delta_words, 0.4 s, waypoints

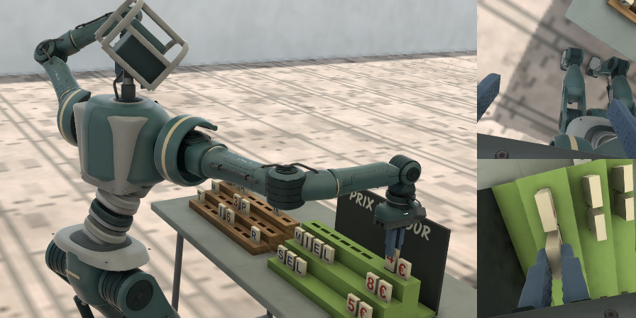R 407 677 1431, -1 100 0, -86 -1 -51, 11. L -327 412 2051, 0 100 1, 75 0 -66, 110. Base. Camera 846, 1 31 95, 100 -4 0

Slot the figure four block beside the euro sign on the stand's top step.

R down 10 close 11 B500500500
